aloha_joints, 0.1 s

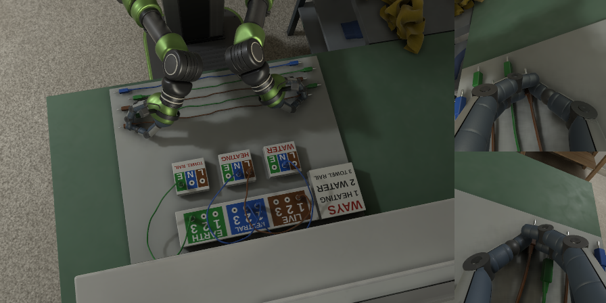R joints -19 0 101 139 75 -22, 507 -261 30, 0 -81 -59, -91 -24 33, 0, tips 0 -7 143, 12 -2 142, -12 11 146. L joints -24 3 99 137 78 -17, 508 220 30, 0 81 -59, 91 -24 -33, 0, tips 0 7 143, 12 2 142, -12 -11 146. Torso joints 547. Base. Camera 899 -114 992, -27 9 -96, 20 98 4
[-0.427, 0.046, 1.720, 2.392, 1.365, -0.297, 0.00, 0.000, 0.007, 0.143, 0.012, 0.002, 0.142, -0.012, -0.011, 0.146, -0.331, 0.002, 1.771, 2.430, 1.303, -0.380, 0.00, 0.000, -0.007, 0.143, 0.012, -0.002, 0.142, -0.012, 0.011, 0.146, 0.547, 0.000, 0.000, 0.000]

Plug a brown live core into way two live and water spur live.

[-0.427, 0.044, 1.723, 2.394, 1.368, -0.297, 0.00, 0.000, -0.023, 0.121, 0.012, 0.021, 0.129, -0.012, 0.020, 0.128, -0.330, -0.001, 1.774, 2.433, 1.306, -0.380, 0.00, 0.000, 0.024, 0.121, 0.012, -0.020, 0.130, -0.012, -0.021, 0.128, 0.546, 0.000, 0.000, 0.000]
